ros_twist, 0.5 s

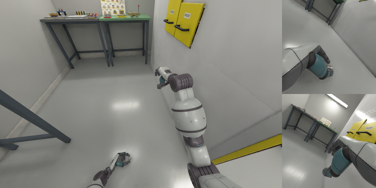R 859 -207 642, 50 6 -86, 86 2 51, 67, tips 22 14 153, 30 101 155, 6 102 155. L 518 85 20, 3 -90 -43, -100 -5 3, 13, tips 21 -34 153, 23 -82 155, 9 -54 93. Base. Head -7 45. Camera 313 -10 1057, 70 -9 -71, -12 -99 0

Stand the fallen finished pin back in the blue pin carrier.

right_twist: {linear: {x: 0.000, y: 0.000, z: 0.000}, angular: {x: 0.00, y: 0.00, z: 0.00}}
right_gripper: {position: 0.067}
right_thumb: {thumb_x: 0.000, thumb_y: 0.000, thumb_z: 0.000}
right_index: {index_x: 0.000, index_y: 0.000, index_z: 0.000}
right_middle: {middle_x: 0.000, middle_y: 0.000, middle_z: 0.000}
left_twist: {linear: {x: 0.001, y: 0.000, z: -0.015}, angular: {x: 0.00, y: 0.00, z: 0.00}}
left_gripper: {position: 0.014}
left_thumb: {thumb_x: 0.000, thumb_y: 0.000, thumb_z: 0.000}
left_index: {index_x: 0.000, index_y: 0.000, index_z: 0.000}
left_middle: {middle_x: 0.000, middle_y: 0.000, middle_z: 0.000}
cmd_vel: {linear: {x: 0.000, y: 0.000}, angular: {z: 0.000}}
head: {pan: 0.00, tilt: 0.00}
